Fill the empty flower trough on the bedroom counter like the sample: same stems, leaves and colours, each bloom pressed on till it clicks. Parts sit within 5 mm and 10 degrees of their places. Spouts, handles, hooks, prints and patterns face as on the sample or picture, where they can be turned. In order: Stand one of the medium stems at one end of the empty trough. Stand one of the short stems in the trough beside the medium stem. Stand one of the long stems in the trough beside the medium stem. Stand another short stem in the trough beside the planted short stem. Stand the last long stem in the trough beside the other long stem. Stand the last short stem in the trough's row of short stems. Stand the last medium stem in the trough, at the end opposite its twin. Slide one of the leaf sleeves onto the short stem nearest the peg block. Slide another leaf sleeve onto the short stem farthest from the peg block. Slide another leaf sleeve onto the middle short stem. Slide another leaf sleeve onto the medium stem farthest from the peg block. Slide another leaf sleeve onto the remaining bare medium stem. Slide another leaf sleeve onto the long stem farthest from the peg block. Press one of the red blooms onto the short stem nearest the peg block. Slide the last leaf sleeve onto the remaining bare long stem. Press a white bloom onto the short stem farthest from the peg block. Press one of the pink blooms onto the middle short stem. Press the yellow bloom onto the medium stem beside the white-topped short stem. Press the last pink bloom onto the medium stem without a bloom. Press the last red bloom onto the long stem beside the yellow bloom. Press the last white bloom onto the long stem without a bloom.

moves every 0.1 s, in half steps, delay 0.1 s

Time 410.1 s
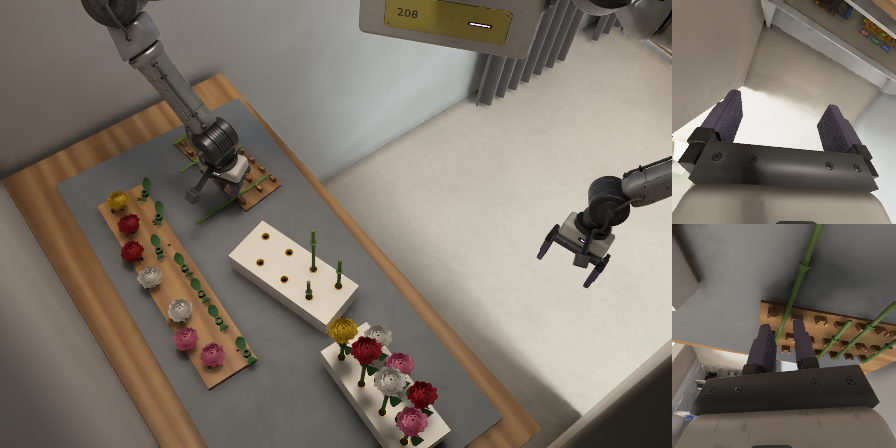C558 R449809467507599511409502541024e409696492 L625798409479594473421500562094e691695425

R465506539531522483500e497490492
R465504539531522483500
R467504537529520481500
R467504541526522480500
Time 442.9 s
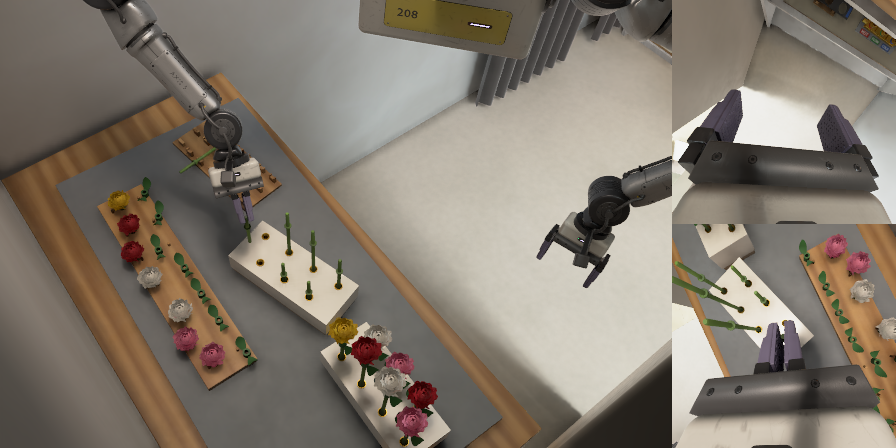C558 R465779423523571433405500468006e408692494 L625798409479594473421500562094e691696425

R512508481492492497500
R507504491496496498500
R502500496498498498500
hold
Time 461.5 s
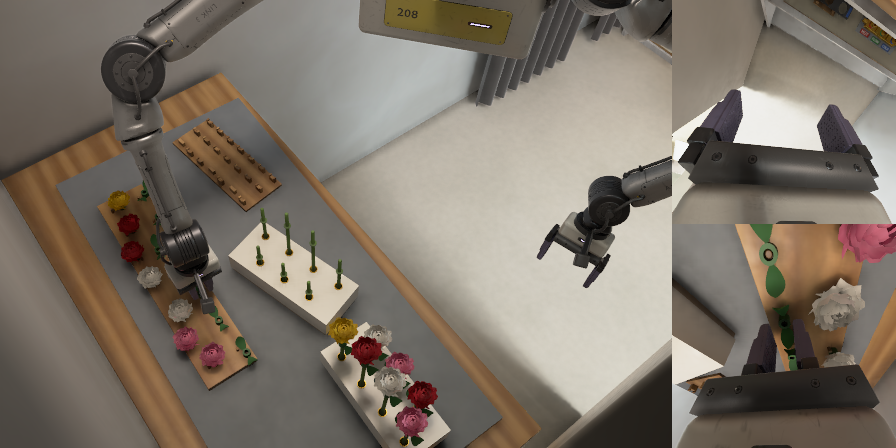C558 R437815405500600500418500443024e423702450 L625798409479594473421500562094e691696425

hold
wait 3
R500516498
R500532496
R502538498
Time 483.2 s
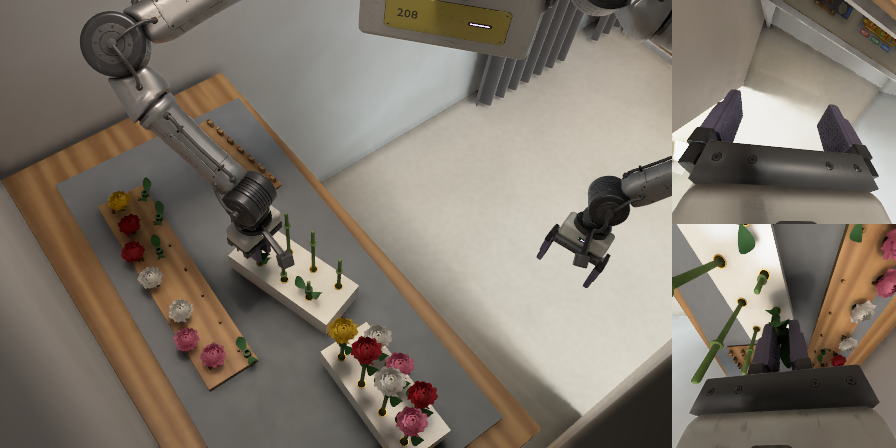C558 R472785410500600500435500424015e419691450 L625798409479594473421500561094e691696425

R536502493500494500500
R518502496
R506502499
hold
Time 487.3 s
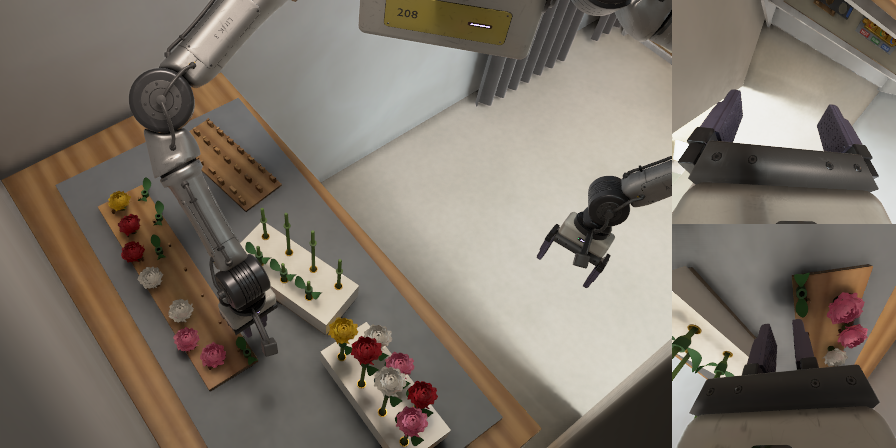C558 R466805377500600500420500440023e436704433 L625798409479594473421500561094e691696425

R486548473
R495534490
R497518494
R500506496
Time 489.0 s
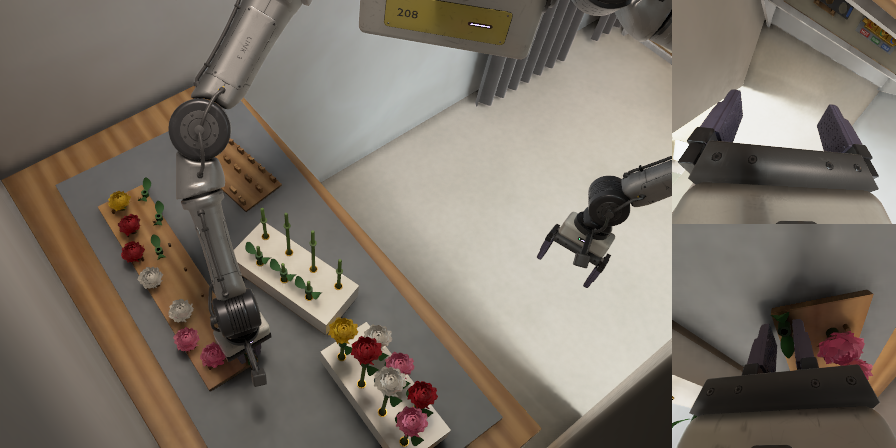C558 R464820372500600500416500445023e450717430 L625798409479594473421500561094e691696425

hold
hold
R500502500500498500494
hold
R500502500500500500500
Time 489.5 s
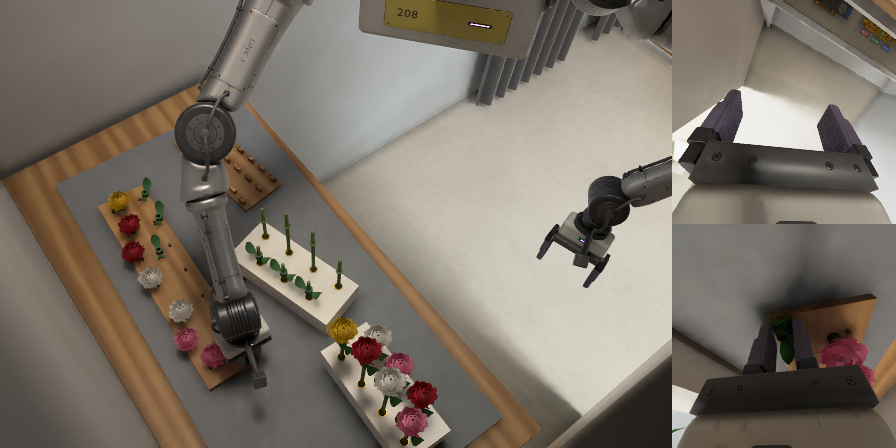C558 R464821372500600500416500445023e452719430 L625798409479594473421500562094e691696425

hold
R502502502500500500494
hold
R502502502500500500495
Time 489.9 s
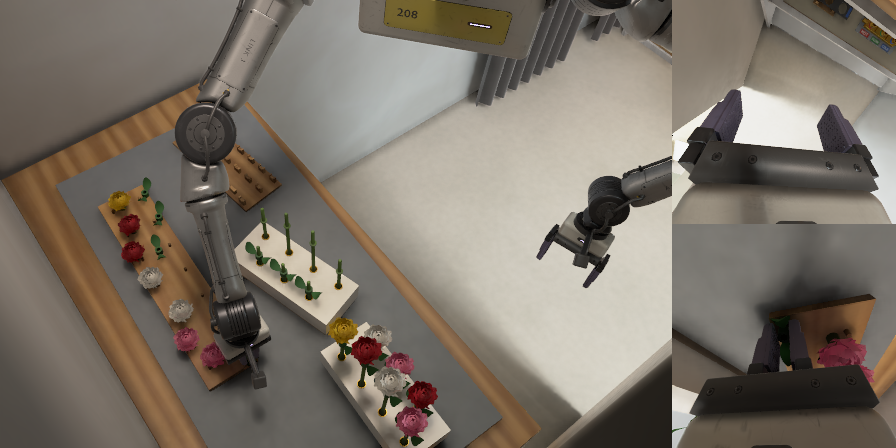C558 R464821371500600500417500445015e452719430 L625798409479594473421500562094e691696425

hold
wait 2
R504476504e480476496
R509450507500498500500e459454495
R521428514500494500500e444438501
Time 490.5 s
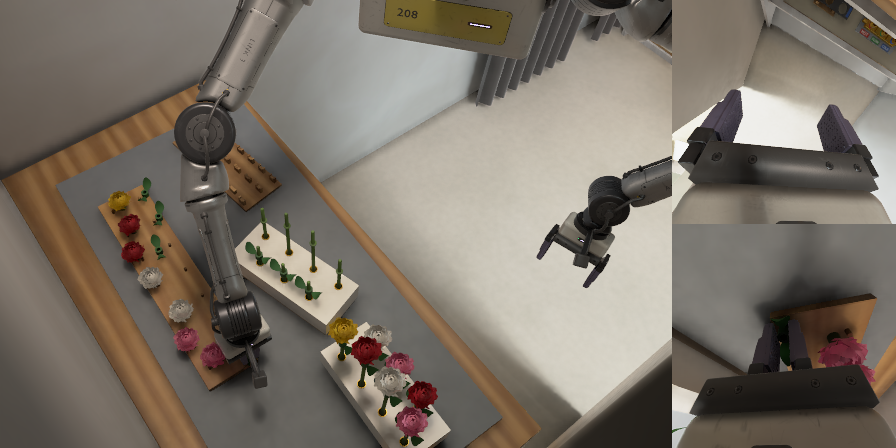C558 R464820372500600500417500445015e451718430 L625798409479594473421500562094e691696425

R541424531500490500500e444440505
R558426543502488500500e452444506
R564432549502486500500e464452505
R568434548502486500500e474458502
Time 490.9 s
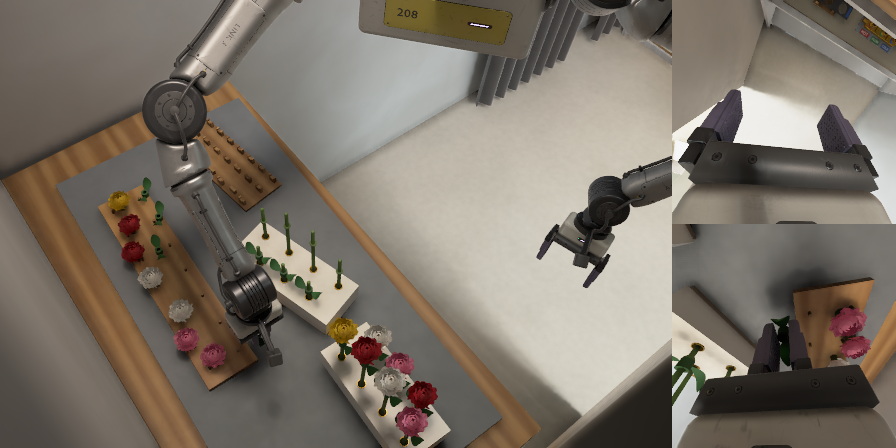C558 R472805377499600500420499440015e440705431 L625798409479594473421500562094e691695425

R568434548500486500500e480462500
R568434548500486498500e486468497
R568436548502486498500e490468495
R569438550502486500500
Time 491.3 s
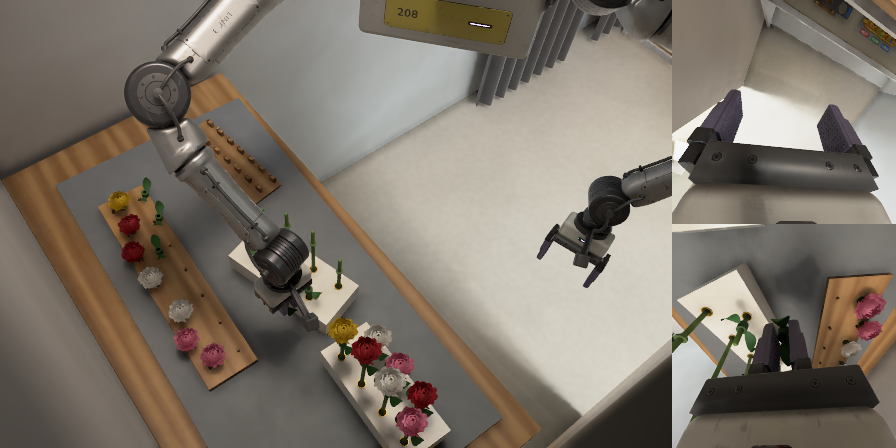C558 R485791387500600499426499432015e436697431 L625798409479594473421500562094e691696425

R571440550500484500500
R573446552500484500500
R571452552500484500500
R558466543502488500500
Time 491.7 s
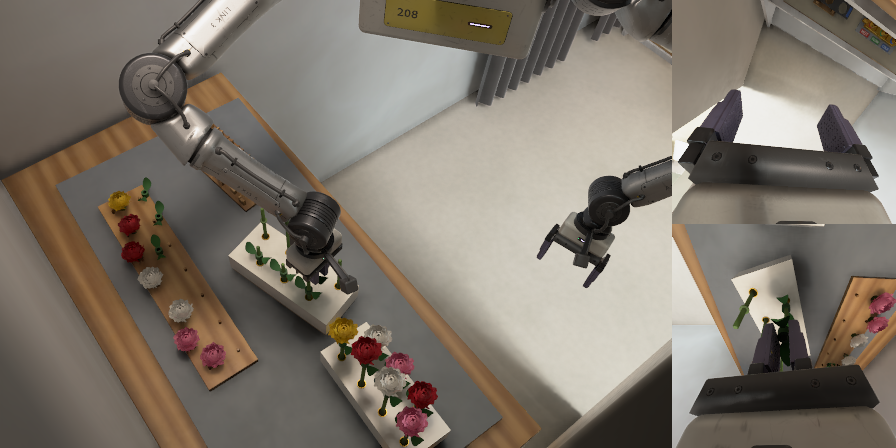C558 R500779397500600499434499425015e436693429 L625798409479594473421500562094e691696425

R541478531502492500500
R526490518502494500500
R515494509
hold
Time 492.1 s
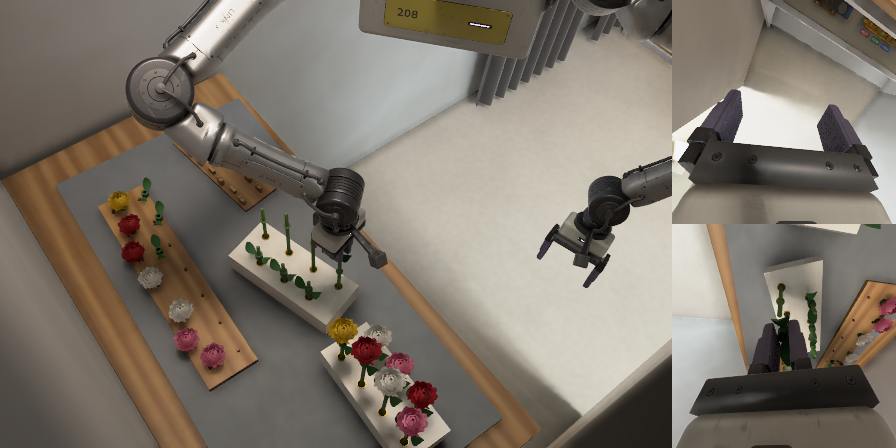C558 R509774404500600500439500421015e439692426 L625798409479594473421500561094e691696425

hold
hold
hold
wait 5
R502518502
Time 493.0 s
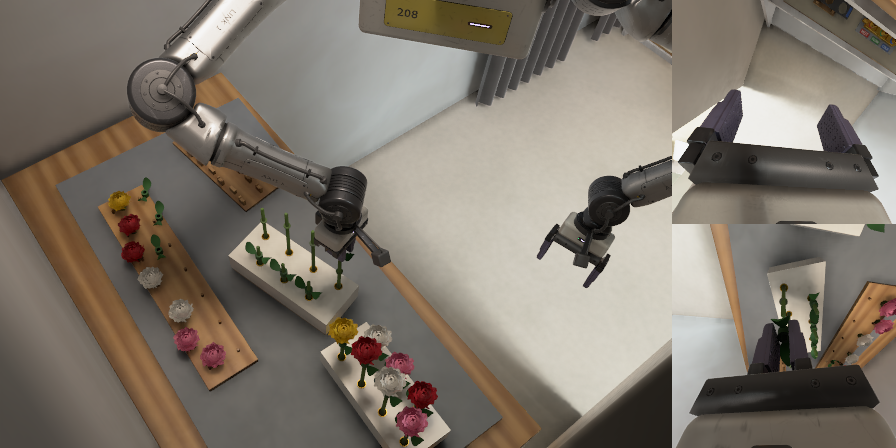C558 R510774405500600500440500420015e439692426 L625798409479594473421500561094e691696425

R504536502e512518497
R504538502e512518497
R502526500
R500518500
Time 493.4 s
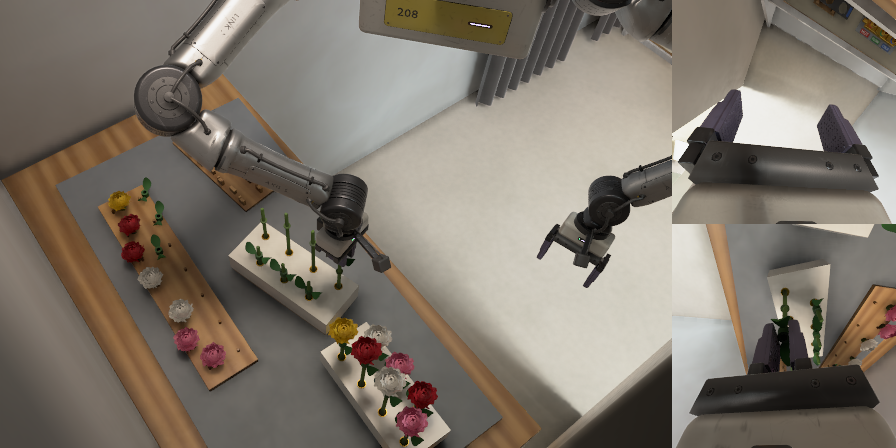C558 R510780405500600501440500420015e441695425 L625798409479594473421500561094e691695425

R500520500
R500530500
R498540500
R498544502
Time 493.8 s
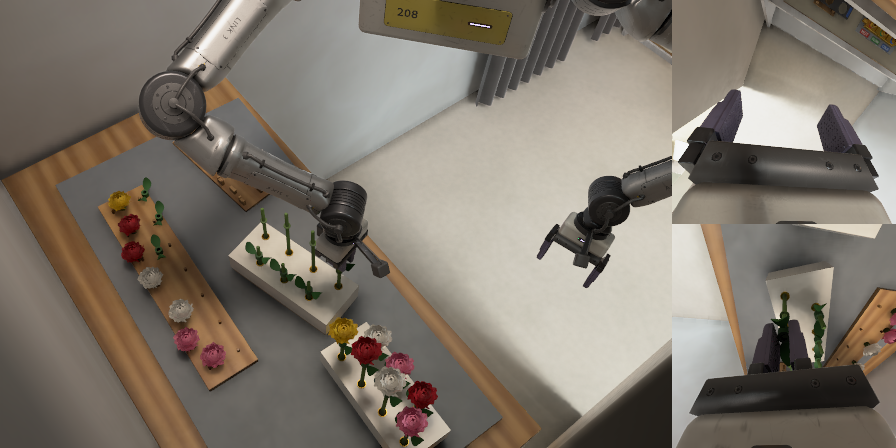C558 R510785405500600501440500420015e442698425 L625798409479594473421500561094e691696425

R498540502498500500510
R500526500498500500508
R500510500
hold
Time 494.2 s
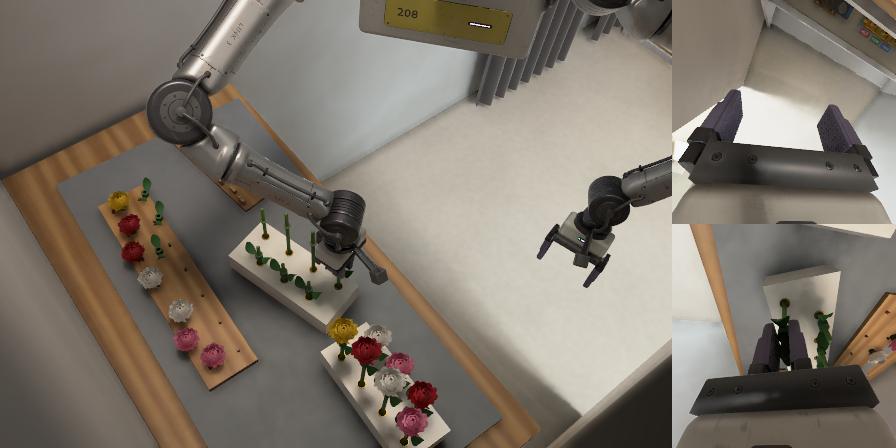C558 R510791405500600500440500420015e444703426 L625798409479594473421500561094e691696425

hold
hold
hold
hold
hold
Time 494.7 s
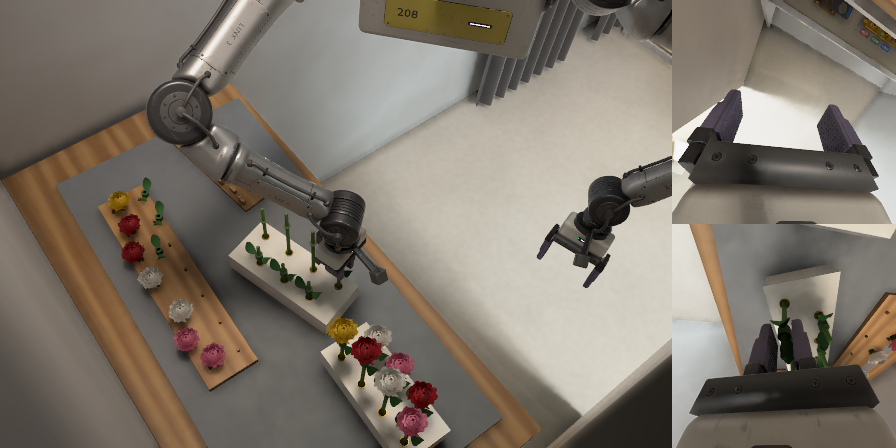C558 R510791405500600500440500420023e444703426 L625798409479594473421500562094e691696425

hold
hold
hold
hold
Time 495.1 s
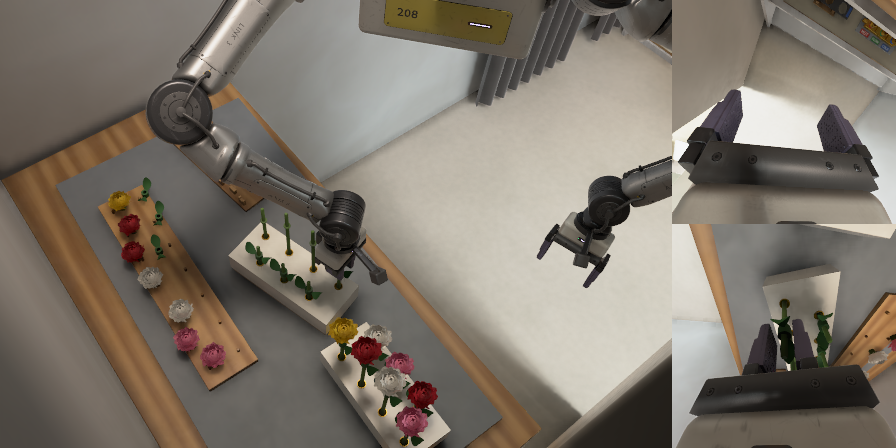C558 R510791405500600500440500420023e444703426 L625798409479594473421500562094e691696425

R500470500
R498440500e483460493
R488412503500502500500e470442499
R473406512500506500500e457438512
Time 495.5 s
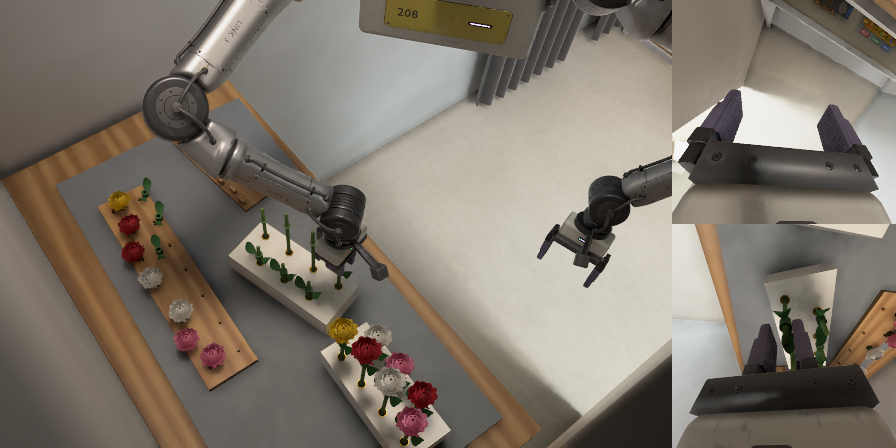C558 R510786405500600500440500420023e442699426 L625798409479594473421500561094e691696425

R444422527502514500500
R417450539502520500500
R400476547500524500500
R396492549500526500500
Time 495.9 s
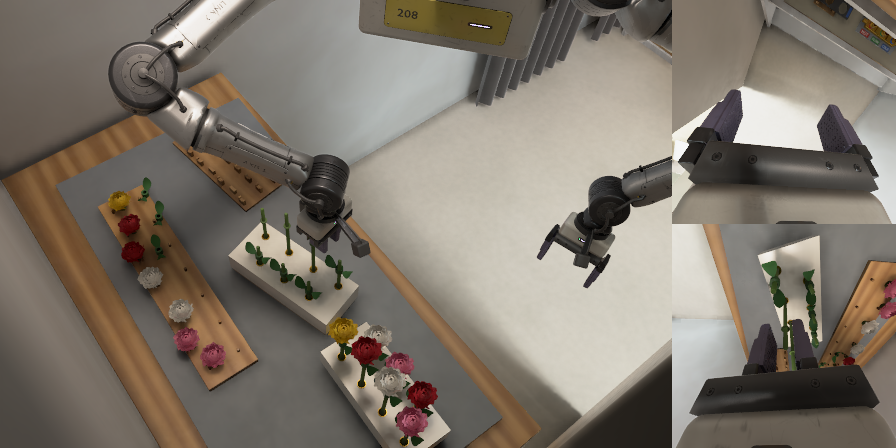C558 R500770410500600500433500426023e430689433 L625798409479594473421500562094e691696425

R396500549500526500500
R396504549500526500500e441478601
R398516549500526500500
R401530545500524500500
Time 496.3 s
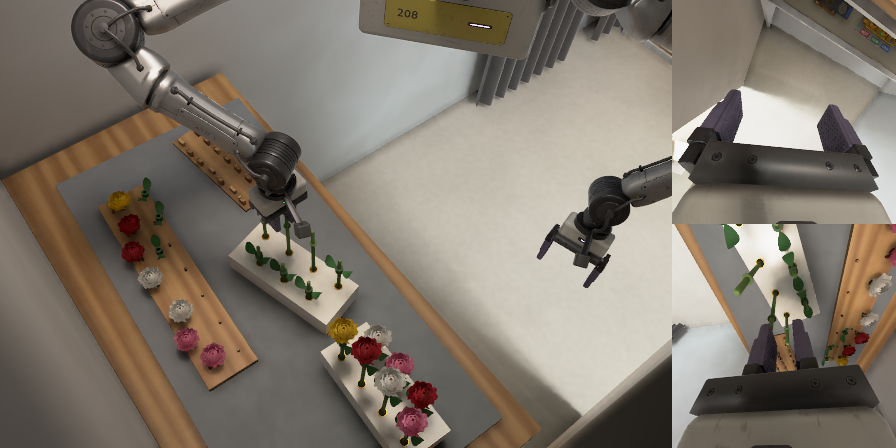C558 R479769420500600500421500439023e415684454 L625798409479594473421500562094e691696425

R405544544502524500500
R407550544502522502500
R407556542500522502500
R409556542500522500500e487496557
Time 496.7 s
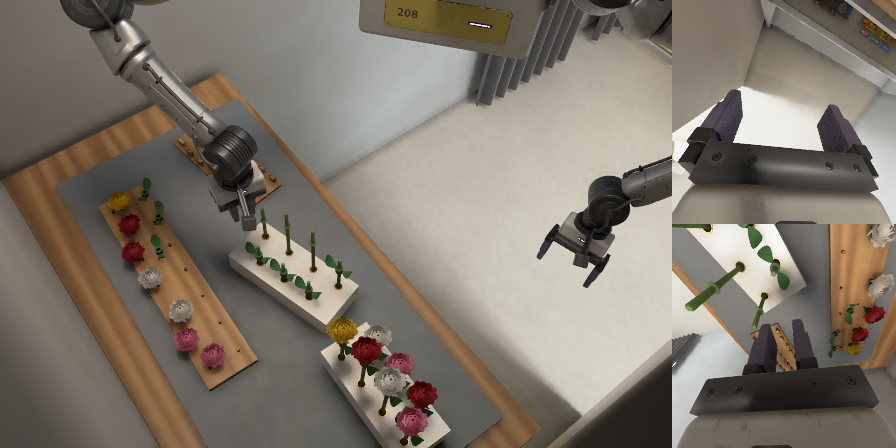C558 R459777429500600500411500454023e408684472 L625798409479594473421500562094e691695425

R409556542500524500500
R409554542500522500500
R409556544500522500500
R409556542498522500500
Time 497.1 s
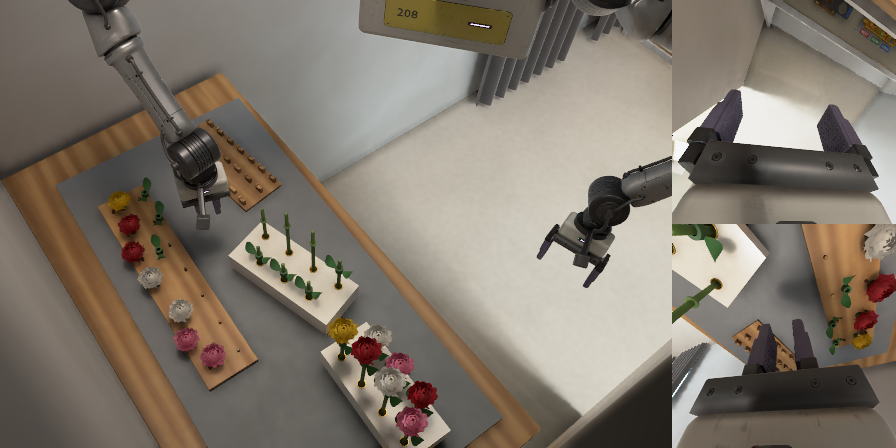C558 R440789438500600500405500468023e406684483 L625798409479594473421500561094e691696425

R409556542500522502500
R409554542500522502500
R411556542500522500500
R415556539500522500500
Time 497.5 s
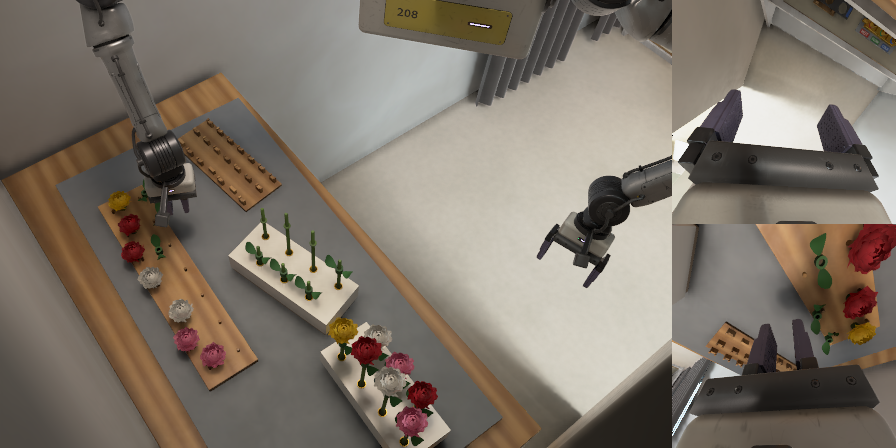C558 R422800447500600500401500484023e406685488 L625798409479594473421500561094e691696425

R440554525500514500500
R469548513498508500500
R490534505
R496518502
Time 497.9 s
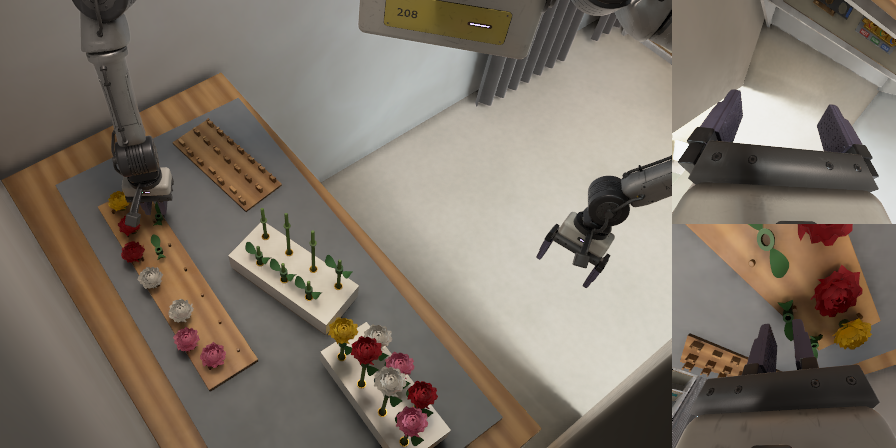C558 R409811453500600500400500494023e408691486 L625798409479594473421500561094e691696425

R496506500
hold
hold
hold
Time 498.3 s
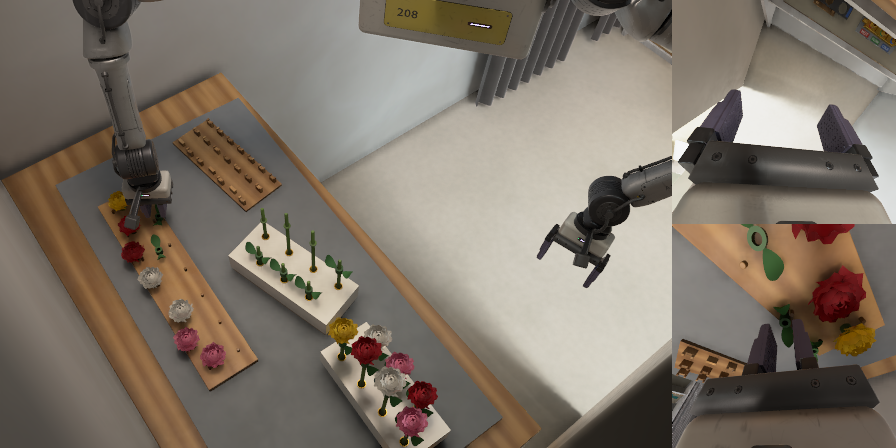C558 R408814453500600499400500495023e408692485 L625798409479594473421500562094e691696425

hold
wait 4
R500516500
R498530500502500502500
R500538500
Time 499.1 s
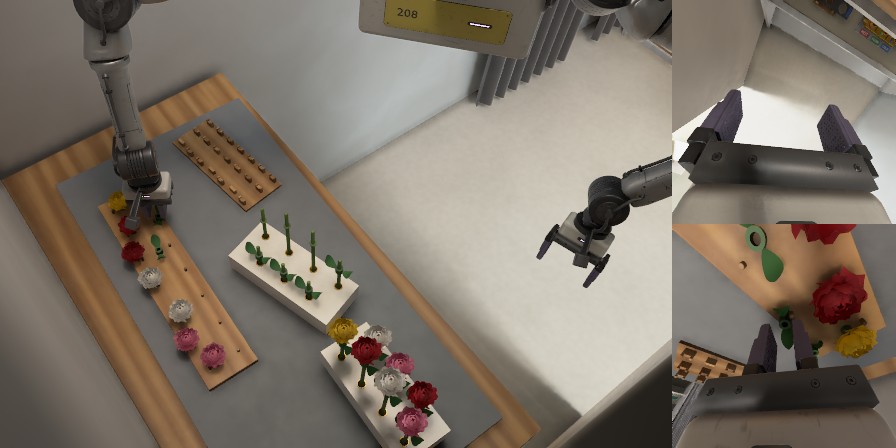C558 R408816453500600500400500495023e408693485 L625798409479594473421500561094e691696425

R498532500
R498520502
hold
R500502500500500500494
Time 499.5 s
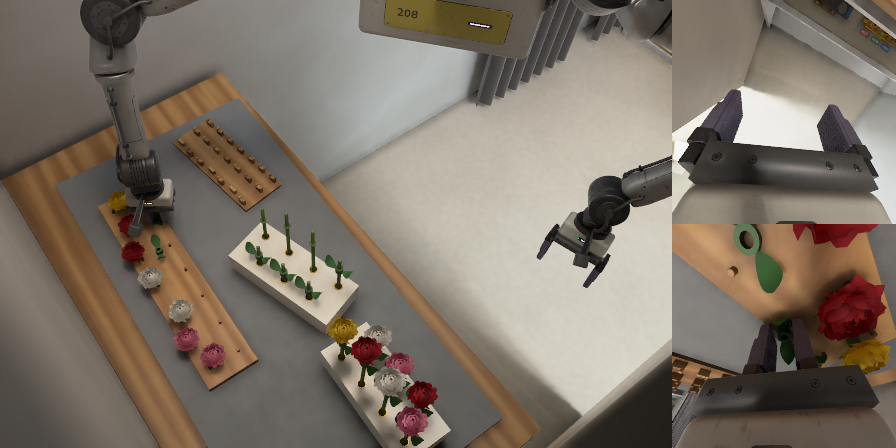C558 R408821453499600500400500495023e410698481 L625798409479594473421500561094e691696425

hold
hold
hold
R502502500500500500494
hold
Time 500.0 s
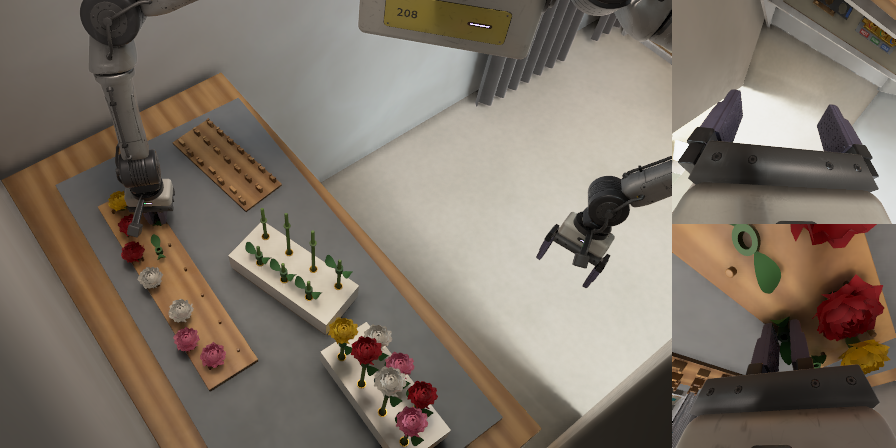C558 R408821453499600500400499495017e410698481 L625798409479594473421500562094e691696425

hold
hold
R506474499500500498495
R514444497500496498500
R537426489500486500500
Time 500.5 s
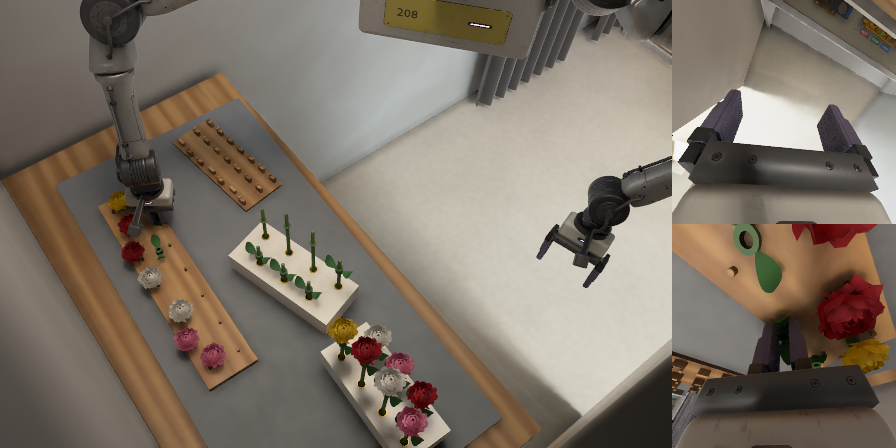C558 R408820453500600500400500495015e410697482 L625798409479594473421500562094e691696425

R565426480500474500500
R588432474500466500500
R592436474500462500500
R594438472500462500500
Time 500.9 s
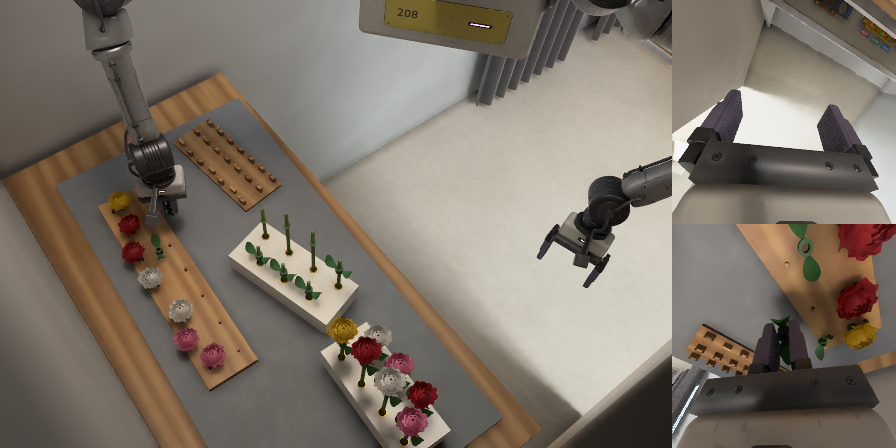C558 R419805450500600500402500479015e407688489 L625798409479594473421500561094e691696425

R594440472500464500500e497484490
R594440472500464498500e500490480
R592440472502462498500e500490474
R592438474502462500500
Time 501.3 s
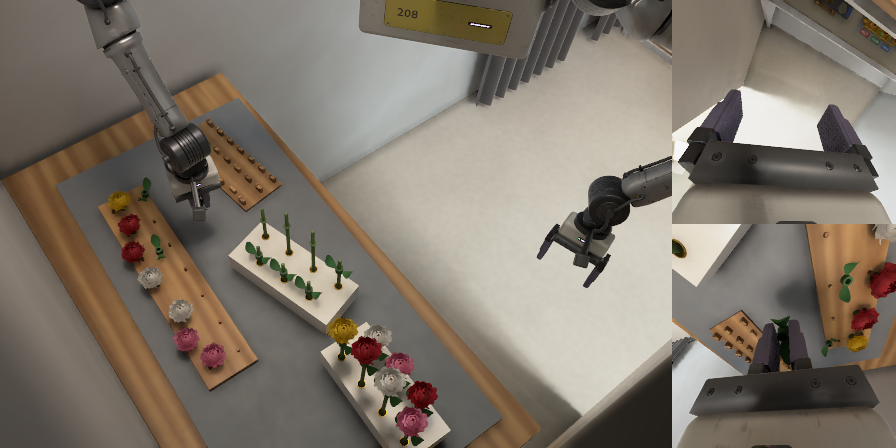C558 R438792444500600500411499455015e406685487 L625798409479594473421500561094e691696425

R594440472500462500500
R596444472500462500500
R592450474500464500500
R576462477500470498500
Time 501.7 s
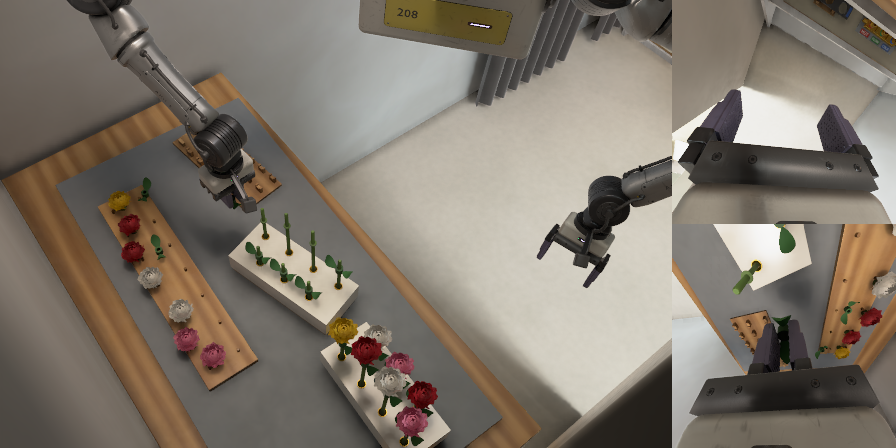C558 R458780438499600500426500432015e407685480 L625798409479594473421500561094e691696425

R555476485500478498500e512502453
R531488491500488500500
R516496495500494500500
R506500499
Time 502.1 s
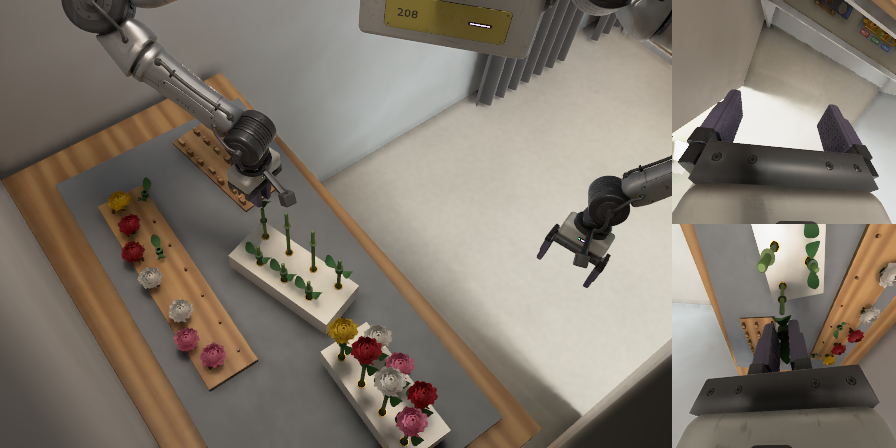C558 R470774435500600500438500421015e409685470 L625798409479594473421500561094e691695425

R502500500
hold
hold
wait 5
R500518500
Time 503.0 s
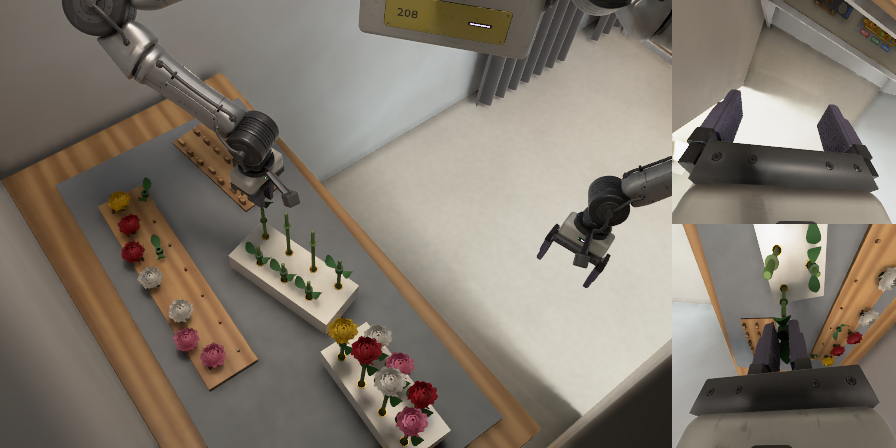C558 R471774434500600500439500421015e410686469 L625798409479594473421500562094e691696425

R502536498
R502536498
R502524498
R498518500
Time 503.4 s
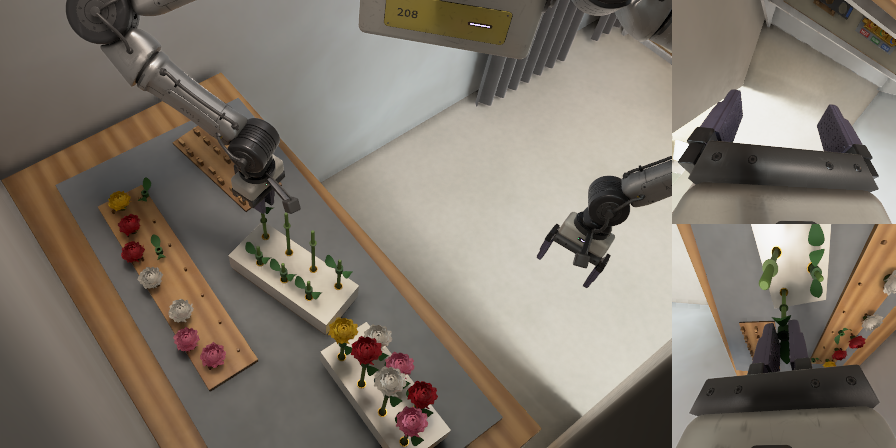C558 R471779434500600500439500421015e411688467 L625798409479594473421500561094e691696425

R500520500
R500530502
R500540502
R498544502
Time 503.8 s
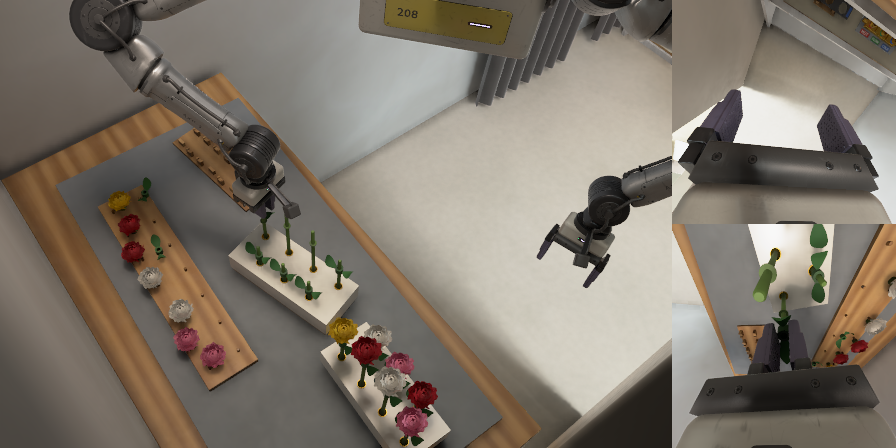C558 R471784434500600500439500421015e412691466 L625798409479594473421500561094e691696425

R498540502500500500510
R498526500500500500508
hold
hold
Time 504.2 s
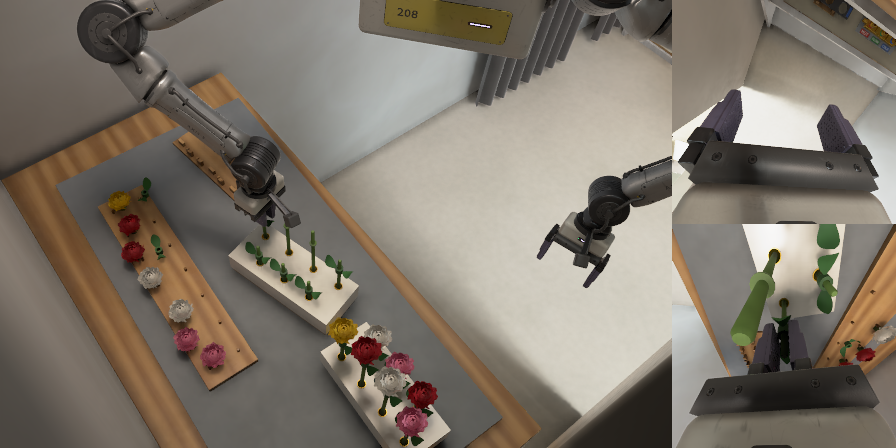C558 R470791434500600500439500420018e413695465 L625798409479594473421500561094e691696425

hold
hold
hold
hold
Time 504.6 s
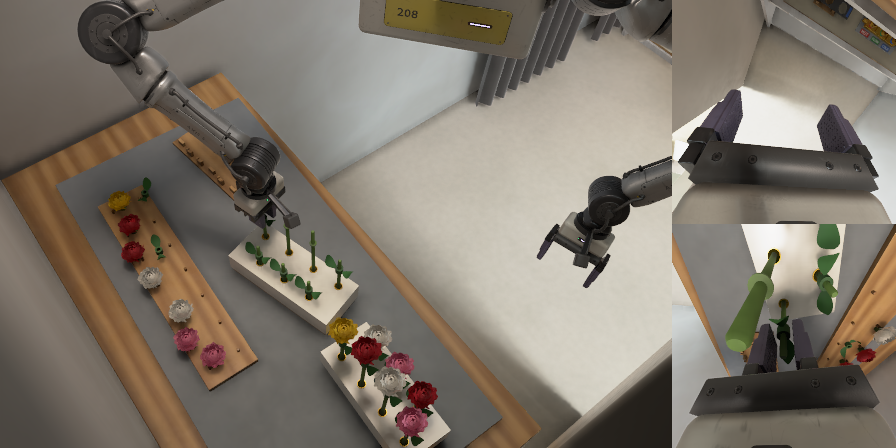C558 R470792434500600500439500421023e413695465 L625798409479594473421500562094e691696425

hold
R500472500
R498444502e485466513
R481430510500506500500e477454534
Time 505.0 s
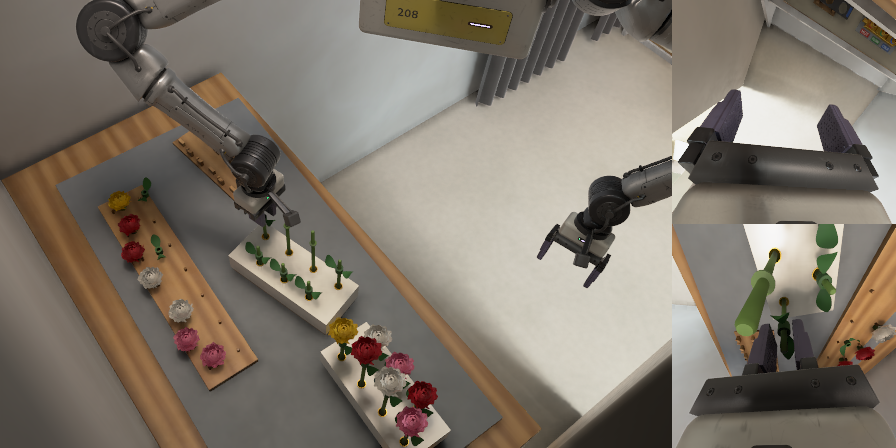C558 R470788434500600500439500421023e413694465 L625798409479594473421500561094e691696425

R462440519500516500500e473454557
R435478534500526500500
R417516541500532500500
R408540546502534500500
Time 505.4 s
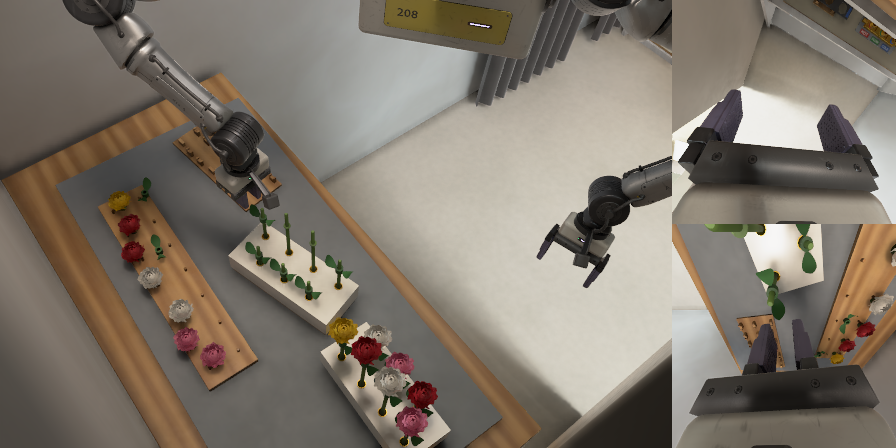C558 R461779439500600500430500429023e408685476 L625798409479594473421500562094e691695425

R408542546500536500500
R408542546500536500500
R406542546500536502500
R406542546500536502500
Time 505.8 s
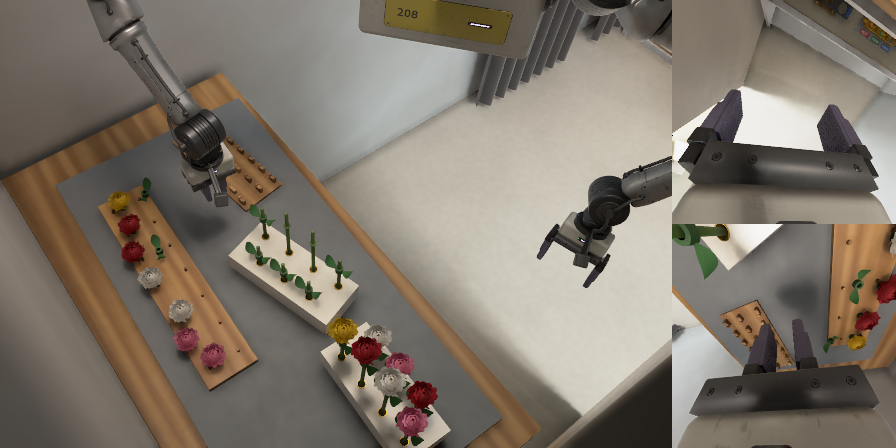C558 R442788449500600500414500449023e406683491 L625798409479594473421500562094e691696425

R408542546500536500500
R408540546500536500500
R407540544500536500500
R407540544500536500500
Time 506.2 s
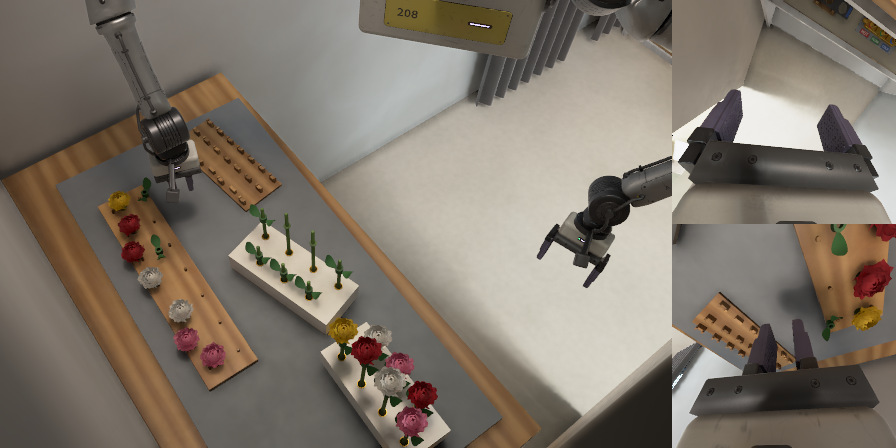C558 R423797458500600500404500473023e406682498 L625798409479594473421500562094e691696425

R408542546500534500500
R410544546500534502500
R415544541500532502500
R440544529500524500500
